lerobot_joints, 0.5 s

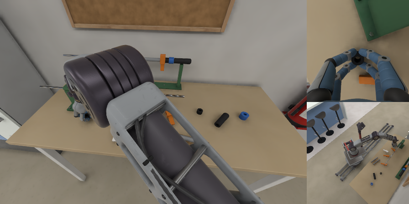R joints -73 61 61 9 43 62, 502 766 27, -2 28 -96, 100 8 0, 3, tips 19 -10 145, 18 10 145, -18 10 146, -18 -10 145. Torso joints 386. Base. Head 30 44. Camera 292 231 561, 63 35 -69, 49 -87 0
{"j1.pos": -72.7, "j2.pos": 61.1, "j3.pos": 61.1, "j4.pos": 8.9, "j5.pos": 43.1, "j6.pos": 62.4, "grip.pos": 3, "thumb_x.pos": 19.4, "thumb_y.pos": -9.5, "thumb_z.pos": 144.8, "index_x.pos": 18.4, "index_y.pos": 9.9, "index_z.pos": 145.1, "middle_x.pos": -18.4, "middle_y.pos": 10.0, "middle_z.pos": 145.5, "ring_x.pos": -18.4, "ring_y.pos": -10.4, "ring_z.pos": 145.3, "t1.pos": 386.2, "forward.pos": 0.0, "left.pos": 0.0, "turn_left.pos": 0.0, "pan.pos": 29.5, "tilt.pos": 43.9}

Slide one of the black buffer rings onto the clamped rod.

{"j1.pos": -63.9, "j2.pos": 48.0, "j3.pos": 83.8, "j4.pos": 35.1, "j5.pos": 34.5, "j6.pos": 39.0, "grip.pos": 0, "thumb_x.pos": 18.5, "thumb_y.pos": -0.6, "thumb_z.pos": 140.8, "index_x.pos": 18.4, "index_y.pos": -3.8, "index_z.pos": 138.5, "middle_x.pos": -18.4, "middle_y.pos": -4.9, "middle_z.pos": 137.9, "ring_x.pos": -18.4, "ring_y.pos": 4.9, "ring_z.pos": 137.9, "t1.pos": 386.2, "forward.pos": 0.0, "left.pos": 0.0, "turn_left.pos": 0.0, "pan.pos": 29.5, "tilt.pos": 43.9}
